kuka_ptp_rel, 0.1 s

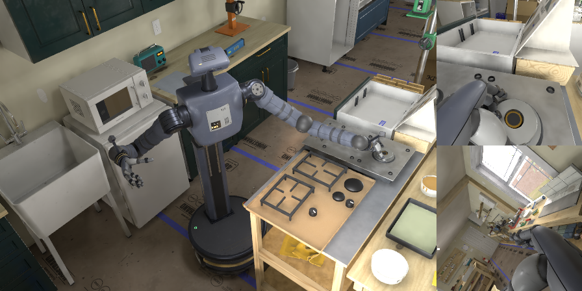R joints -39 31 78 133 112 -47 59, 328 -440 1259, 67 74 7, 74 -67 -1, 96, tips 15 -12 123, 21 106 124, 4 106 125, -13 107 122, -28 104 102. L joints 33 38 -1 59 -19 -88 133, 525 707 927, 40 48 -78, 76 -64 0, 69, tips 15 11 123, 15 -104 124, 6 -43 74, -10 -40 66, -22 -39 60. Torso joints 755. Base. Camera 1506 -578 2269, -72 29 -63, 45 89 -11

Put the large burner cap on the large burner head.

R: PTP_REL {A1 -0.02, A2 0.03, A3 0.05, A4 0.03, A5 -0.01, A6 0.01, A7 0.07}
L: PTP_REL {A1 -0.94, A2 1.07, A3 -0.37, A4 3.56, A5 1.67, A6 -2.59, A7 -1.27}
L: GRIP(72.0)
